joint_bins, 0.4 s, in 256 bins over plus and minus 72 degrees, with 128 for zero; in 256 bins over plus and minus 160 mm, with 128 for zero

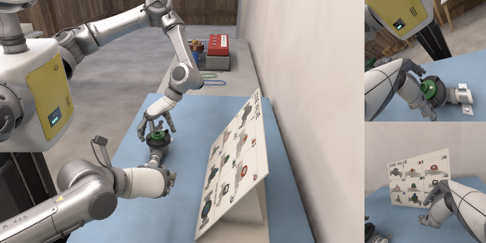R joints 3 85 -9 130 -108 30 -105, 474 -231 151, 13 75 -64, 99 -17 0, 16, tips 15 28 134, 17 74 135, 7 47 80, -11 44 71. L joints 103 47 -118 105 -32 57 65, 433 63 90, 2 -1 -100, 91 43 1, 103, tips 9 8 134, 25 -111 135, 7 -111 136, -11 -43 71. Torso joints 682. Base. Camera 551 -757 637, -3 85 -52, 100 2 -2

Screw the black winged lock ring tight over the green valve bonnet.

128 128 128 128 128 128 128 40 128 128 128 128 128 128 128 128 128 128 128 128 126 136 123 139 130 98 153 226 129 124 128 128 133 128 128 134 128 128 128 128 128 128 128 128
